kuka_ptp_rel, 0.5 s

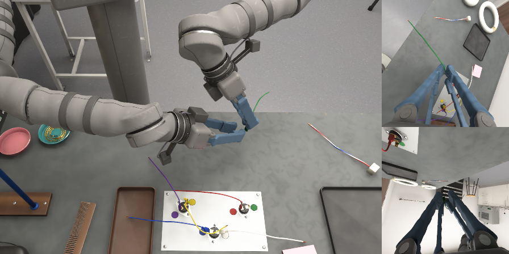R joints 69 12 -80 74 122 -53 -54, 558 198 141, -5 84 -55, -94 -23 -26, 16. L joints 82 38 -87 111 110 -139 39, 551 238 160, 31 42 -85, 93 5 36, 3. Camera 950 -39 805, -54 17 -82, 30 95 0

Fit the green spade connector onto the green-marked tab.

R: PTP_REL {A1 -2.20, A2 7.53, A3 -6.63, A4 22.83, A5 -51.82, A6 10.69, A7 54.39}
L: PTP_REL {A1 -2.18, A2 -9.17, A3 0.51, A4 -15.69, A5 -2.80, A6 -3.00, A7 -14.04}
L: GRIP(0.3)
